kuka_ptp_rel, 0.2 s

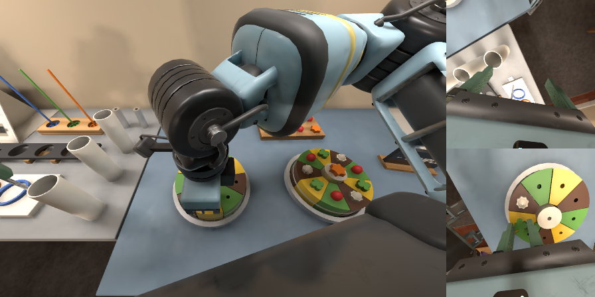R joints 139 19 -89 125 -74 86 31, 336 -26 88, 0 1 -100, 96 -26 -1, 27. L joints 150 67 -86 123 117 -108 96, 380 308 194, -1 0 -100, -58 81 0, 110. Torso joints 324. Base. Head -16 50. Camera 214 -21 380, 62 -18 -77, -28 -96 0

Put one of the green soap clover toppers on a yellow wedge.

R: PTP_REL {A1 -0.47, A2 -0.16, A3 -0.52, A4 0.13, A5 -0.66, A6 -0.16, A7 -0.05}
R: GRIP(21.9)
